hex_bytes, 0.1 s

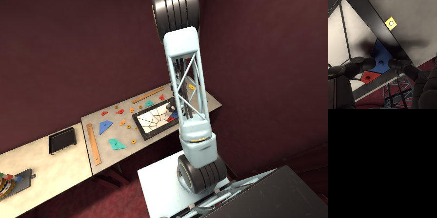R 102 808 602, 2 100 1, 98 -2 -20, 25, tips 0 -26 158, 30 122 159, 0 22 160, -30 117 164. Base. Head -24 52. Camera 1705, 0 79 62, 100 0 0

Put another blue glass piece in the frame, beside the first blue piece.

91B80A7BE8027FD884DF680080080080080080080080080080080F7F5800800800800800
